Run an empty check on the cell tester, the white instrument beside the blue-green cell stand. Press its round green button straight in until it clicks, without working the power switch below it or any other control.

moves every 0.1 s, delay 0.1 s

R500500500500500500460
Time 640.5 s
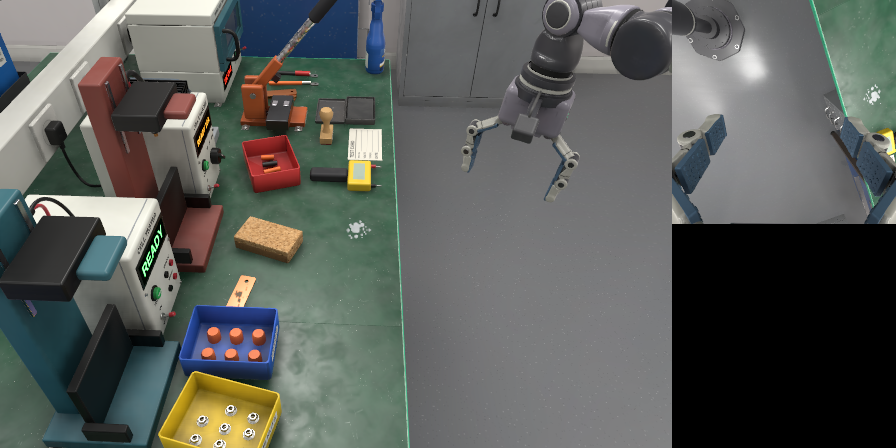C542 R558619403489599497412492546106

R494502498499501501460
R485505495498504503460
R473508492496507506460
R464510489495509508460
R457512487494510509460
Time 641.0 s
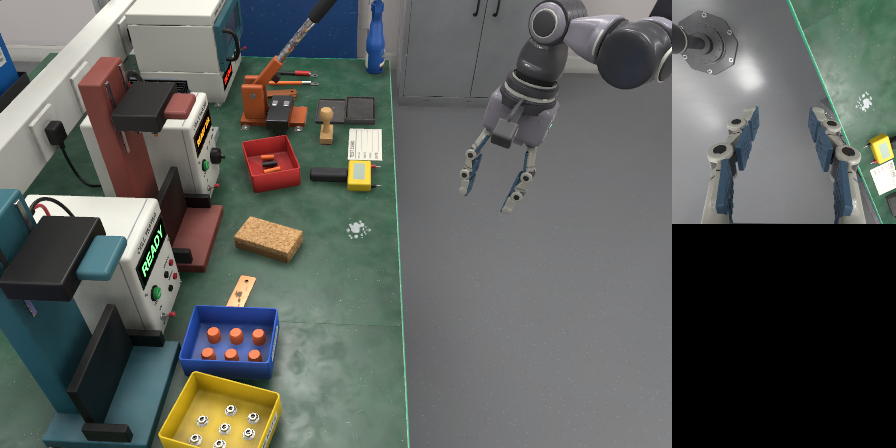C542 R549622400483598494416489553048

R451514486493512510460
R448515486493513511500
R448516486493513511500
R448516486493513511500
R448515487493512511500
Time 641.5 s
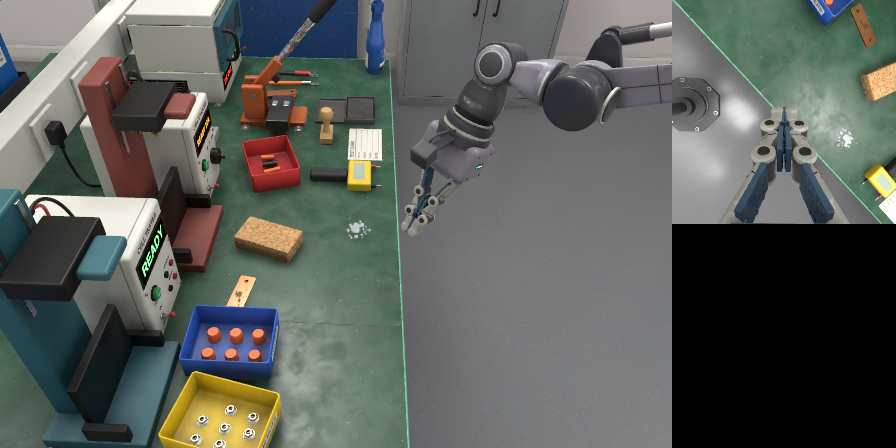C542 R520631391461591488435482574000

R448515488493512512500
R448516488492513512500
R448516489492513511500
R447516490493513511500
R448516491493513511500
